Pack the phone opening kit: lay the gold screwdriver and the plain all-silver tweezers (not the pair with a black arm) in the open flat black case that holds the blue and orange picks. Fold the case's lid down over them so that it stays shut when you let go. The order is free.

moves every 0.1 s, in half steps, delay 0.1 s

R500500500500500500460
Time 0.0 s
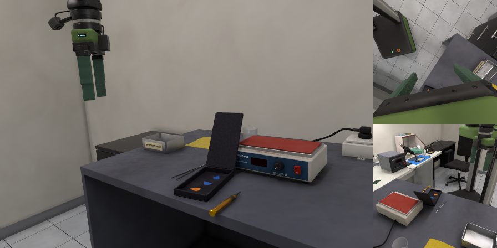C510 R444512417500600500492500600110e434445394

R514500493500496500460
R537500478500488500460
R568500462500478500460
R595500445500470500460
R614500436500464500464
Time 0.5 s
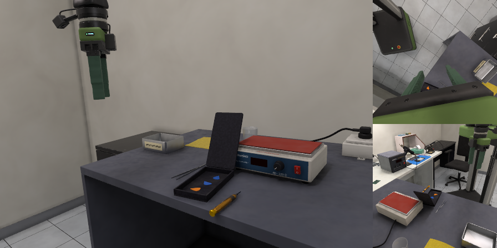C510 R452512412500600500482500598052e441445390

R622500431500462500500
R626500429500460500500
R628500427500460498500
R628500427498460498500
R628500427498460498500
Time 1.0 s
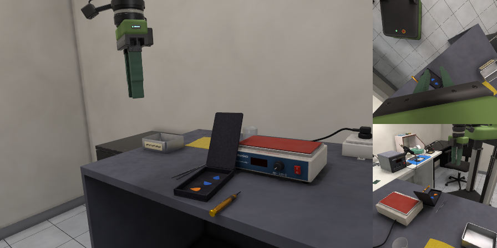C510 R477512398499600501457499590031e462445378

R628500427498460498500
R628500427500460498500
R628500427500460498500
R628500427500460500500
R614500434498464500500
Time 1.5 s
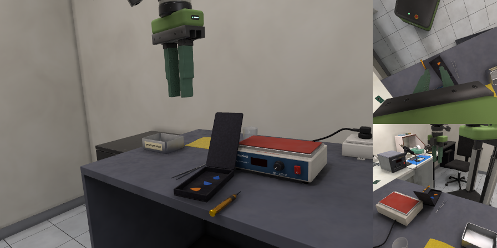C510 R502512384500600501434499575031e484445367

R593500447498472498500
R564500463498480498500
hold
hold
hold
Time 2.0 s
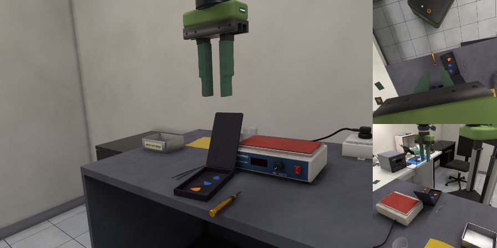C510 R514512377500600500424500565031e495445362

hold
hold
R500504500
R500512500e500512498
R500524500e500524498
R500538500e500538498
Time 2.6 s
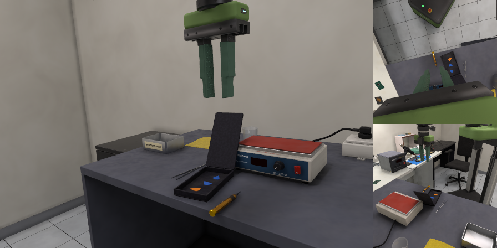C510 R515513377500600500424500565031e495446362

R500554500e500548498
R500568500e500556498
R500574500e500560498
R500576500e500562498
R500574500e500562498
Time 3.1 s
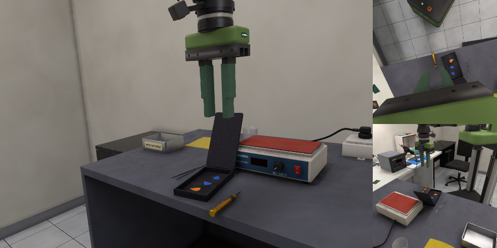C510 R515524377500600500424500565031e495457361

R500576500e500562498
R500576500e500562498
R500574500e500562498
R500576500e500562498
R500574500e500562498
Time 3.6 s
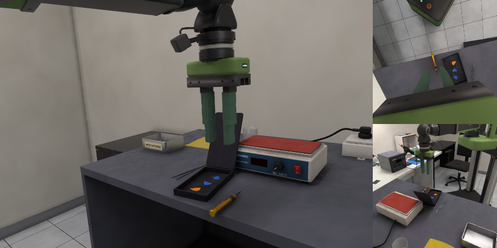C510 R514536377500600500424500565031e495469361

R500574500e500562498
R500574500e500562498
R502574500e500562498
R502576500e500562498
R500574500e500562498
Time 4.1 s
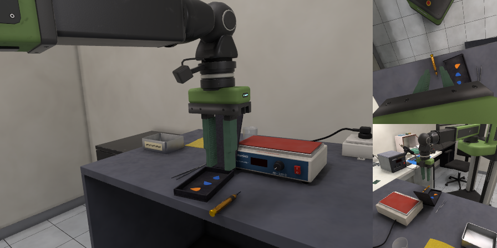C510 R515549377500600500424500565031e495482361

R500566500e500562498
R500554500e500554498
R500536500e500536498
R500518500
hold
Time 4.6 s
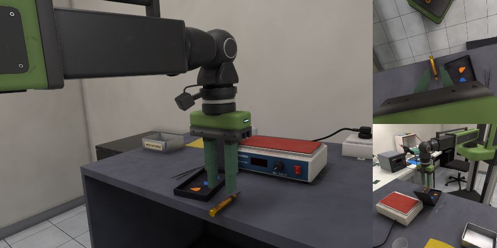C510 R515558377500600500424500565031e495491361

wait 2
R500506500
R500518500e500518498
R500534500e500534498
R500546500e500546498
R500546500e500546498
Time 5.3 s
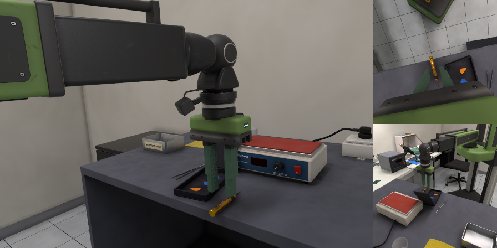C510 R515561377500600500424500565031e495495361

R500534500e500534498
hold
hold
hold
hold
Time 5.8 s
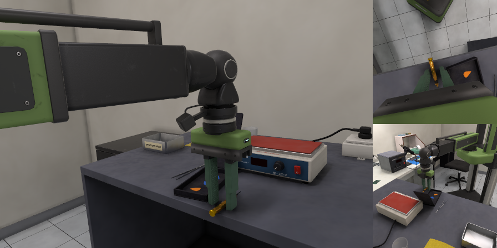C510 R515567377500600500424500565031e495500361

R500500500500500500470
hold
hold
hold
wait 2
R500496500
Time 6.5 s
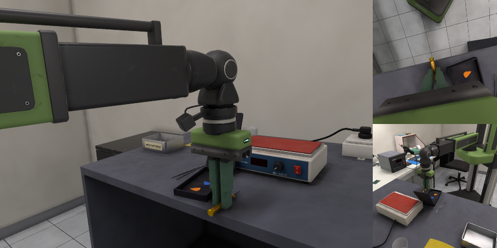C510 R515567377500600500424500565009e495500361

R500484500e500484498
R500468500e500468498
R500454500e500456498
R500452500e500452498
R500462500e500462498
hold
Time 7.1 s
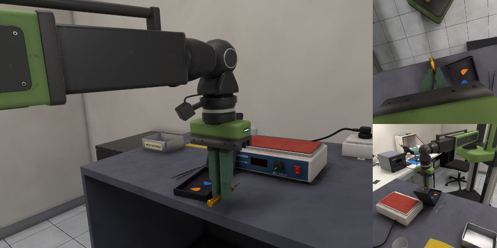C510 R514560377500600500424500565009e495492361

hold
hold
hold
R497500518502496500500
R494500536502492500500
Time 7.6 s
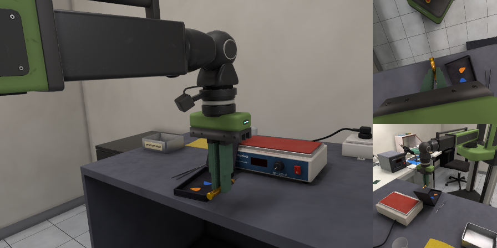C510 R514558377500600500424500565009e495491362

R491500560502488500500
R486500573500484500500
R485500583500482500500
R483500587500482500500
R486500575502484500500
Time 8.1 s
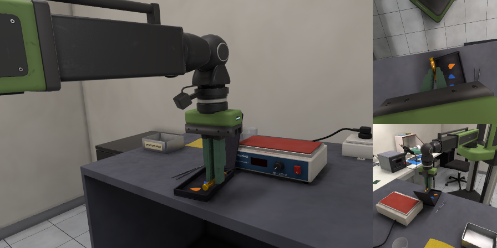C510 R512558391500600500418500557009e494491374

R489500559502486500500
R494500536
hold
R498500508
hold
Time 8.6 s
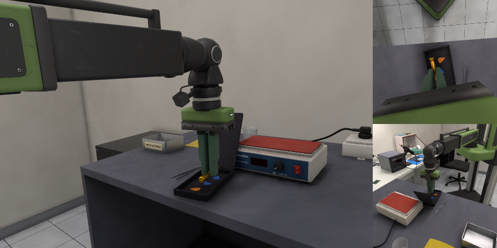C510 R511558399500600501414500552009e493491381

hold
hold
hold
R500510500e500510502
R500526500e500526502
R500540500e500542502
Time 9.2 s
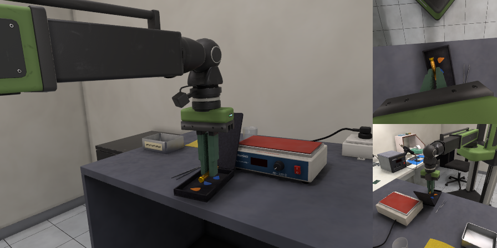C510 R510560399500600501414500552009e493492381

R500544500e500546500
R500534500e500536500
hold
hold
hold
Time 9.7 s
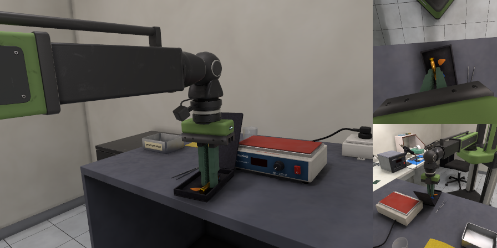C510 R510566399500600501414500552009e493498381

hold
R502500500500500500510
R502500500500500500505
hold
hold
hold
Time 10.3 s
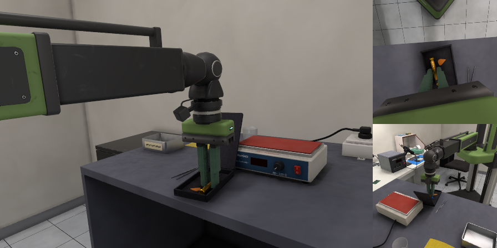C510 R511566399500600501414500552014e493499381

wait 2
R500488500e498490500
R500474500e498474500
R500458498e498458500
R500456498e498456500
R500466500e498466500
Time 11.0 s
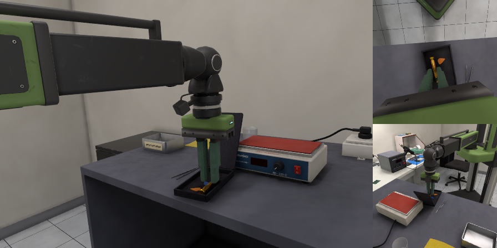C510 R511561399500600501414500552014e493494381

hold
hold
hold
hold
R493500522498504500514
R485500547498510500500
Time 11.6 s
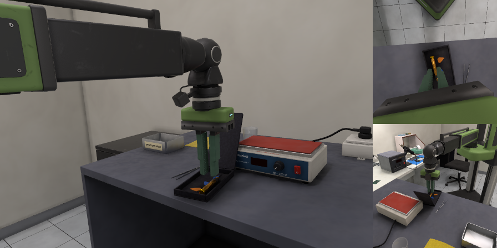C510 R510558399500600501414500552015e493491381

R477500581498516500500
R470500605500522500500
R467500620500524500500
R465500622500526500500
R470500607500522500500
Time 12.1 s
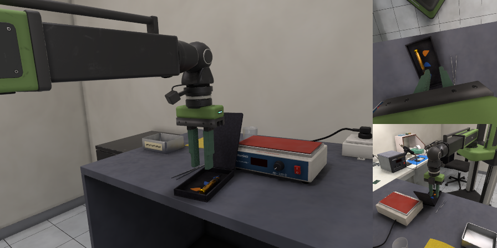C510 R505558419500600499423501563028e489491400

R475500583502518500500
R485500551
hold
hold
hold
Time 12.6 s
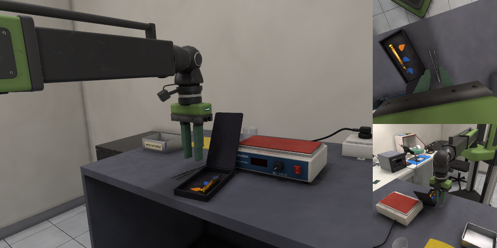C510 R502558429500600500428500569028e487491409

R500500502
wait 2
R500510500e498510502
R500526500e498526502
R500542500e498542502
R500548500e500548502
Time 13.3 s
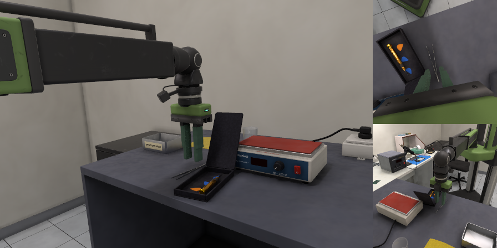C510 R502560429500600500428500569028e487494410

R500542500e500542502
hold
hold
hold
hold
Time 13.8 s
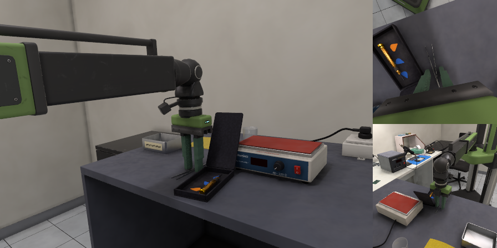C510 R502567429500600500428500569028e487500410

R500500500500500500472
hold
hold
hold
hold
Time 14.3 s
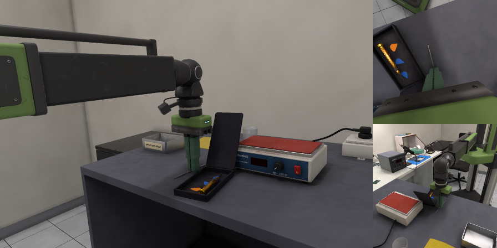C510 R502567429500600500428500569002e487500410

hold
R500498500
R500486500e500488502
R500470500e500470502
R500456500e500456502
R500452500e500452500
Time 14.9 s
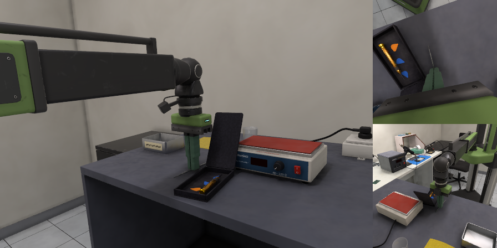C510 R502563429500600500428500569002e487496410

R500460500e500462500
hold
hold
hold
hold
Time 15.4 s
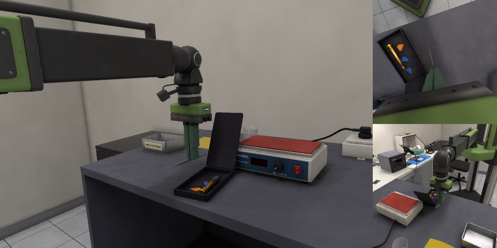C510 R502558429500600500428500569002e487491410

R491500483
R482500463500498500500
R479500437500492500500
R486500419500484500500
R511500414498472500500
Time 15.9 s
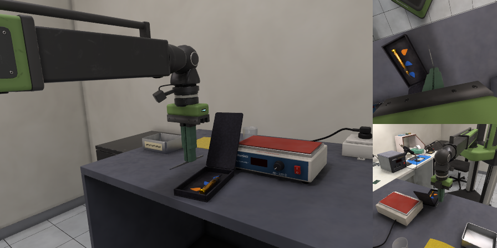C510 R499558422500600500425500567002e484491402

R537500418498464500500
R548500435498468500500
R545500450498478500500
R528500469
R515500483
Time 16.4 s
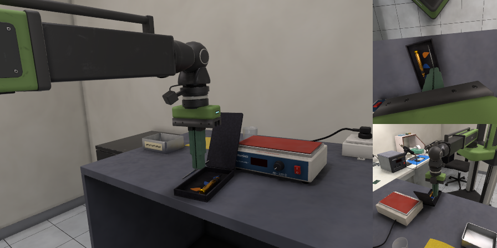C510 R506558409500600500415500552002e489491391

hold
hold
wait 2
R500506500
R500518500e500518498
R500534500e500534498
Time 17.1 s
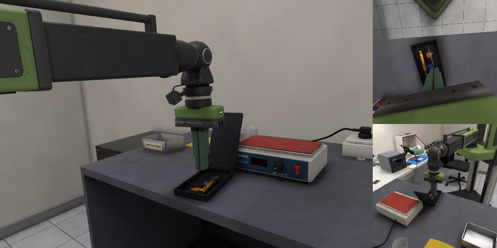C510 R507559408500600499414501551002e490492390

R500542500e500544498
R500540500e500540498
R500526500
hold
hold
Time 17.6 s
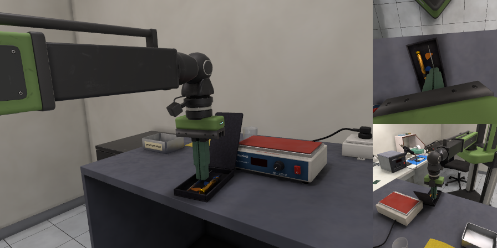C510 R507565408500600499414501552002e490498390

hold
R500502500502500500515
hold
hold
hold
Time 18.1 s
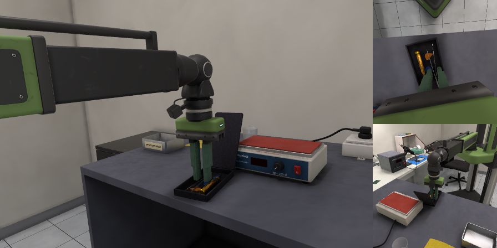C510 R507566408500600500414500552017e490499390

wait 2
R500498500
R500488500e502488502
R500472500e502472502
R500458500e502458502
R500454500e502456502
R500466500e502466502
